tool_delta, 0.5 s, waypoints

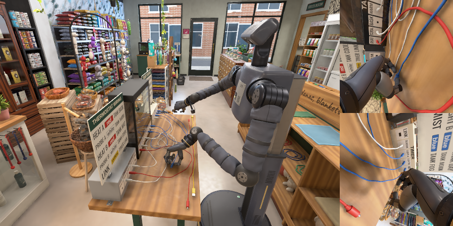R 71 583 1303, -4 79 62, -100 -1 -6, 10, tips 17 29 107, 18 65 107, 6 43 74, -10 40 66, -22 39 60. L 9 643 725, -20 78 -59, 94 -1 -33, 7, tips 18 -31 107, 18 -63 107, 6 -44 75, -10 -40 66, -22 -39 59. Base. Camera 1526, 0 41 91, 100 0 0

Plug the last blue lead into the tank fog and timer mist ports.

R500500500500500500499t500500500i500500500m500500499r500500499l500500500 L505499506501500500499t500500500i499500500m500500500r500500500l500500500 B500500500
